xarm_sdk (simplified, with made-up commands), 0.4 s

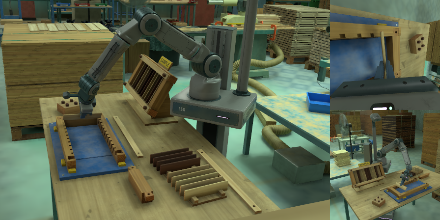R 394 -468 103, -36 -45 -82, -58 -58 57, 6. Base. Camera 1730 534 754, -86 -38 -35, -42 91 4
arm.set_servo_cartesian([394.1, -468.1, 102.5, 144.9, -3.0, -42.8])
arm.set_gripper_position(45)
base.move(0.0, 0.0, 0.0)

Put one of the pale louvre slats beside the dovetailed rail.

arm.set_servo_cartesian([392.1, -468.0, 97.4, 145.0, -3.0, -42.9])
arm.set_gripper_position(4)
